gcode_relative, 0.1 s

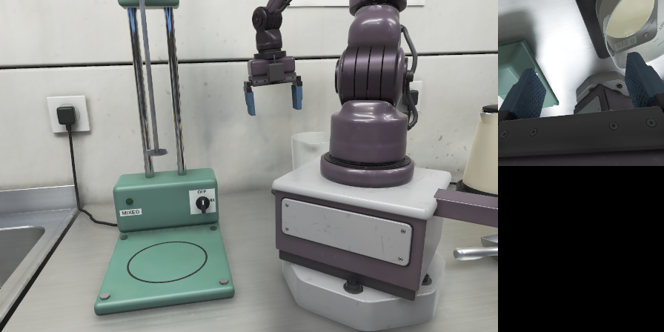R 191 270 239, 5 -5 -100, 70 -71 7, 94. Camera -520 -162 343, 78 56 -28, 57 -82 -3

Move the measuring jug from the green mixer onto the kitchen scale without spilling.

M2
